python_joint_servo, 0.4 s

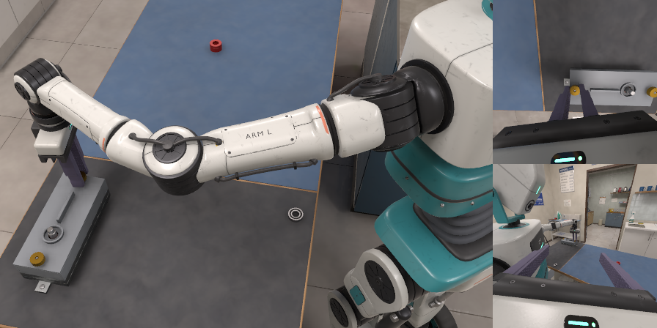R joints 21 47 37 130 -45 89 -5, 275 -197 428, 16 97 -19, 97 -19 -16, 128. L joints 55 72 -45 52 -105 93 -143, 414 673 77, 0 0 -100, -88 48 0, 23. Torso joints 403. Base. Camera -312 654 883, 57 -29 -77, -46 -89 0
right.servo_j([0.374, 0.821, 0.652, 2.269, -0.787, 1.560, -0.090])
right.gripper.move(0.128)
left.servo_j([0.968, 1.256, -0.792, 0.907, -1.833, 1.614, -2.495])
left.gripper.move(0.023)
torso.move(0.403)
base.move(0.000, 0.000, 0.000)

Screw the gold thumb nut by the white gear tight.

left.servo_j([0.974, 1.259, -0.808, 0.908, -1.824, 1.608, -2.867])
left.gripper.move(0.034)
